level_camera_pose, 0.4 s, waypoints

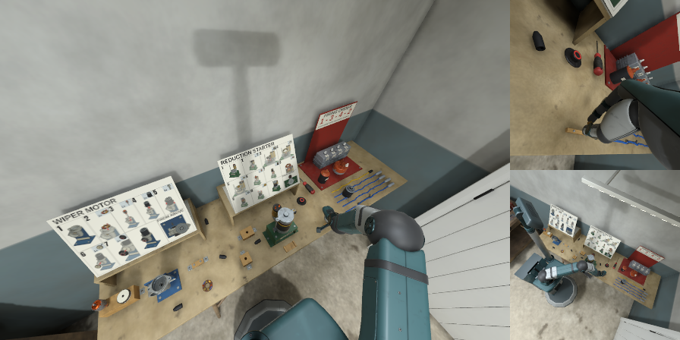R 399 895 398, 27 96 0, 1 -1 100, 0, tips 15 37 125, 16 58 126, 6 44 64. Base. Head 62 50. Camera 961, 0 77 64, 100 0 0
R600724349527596500501499600000t500500500i500500500m500500500 B500500500 E500500

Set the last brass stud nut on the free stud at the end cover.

R597688349527596501500499600000t501508498i501492498
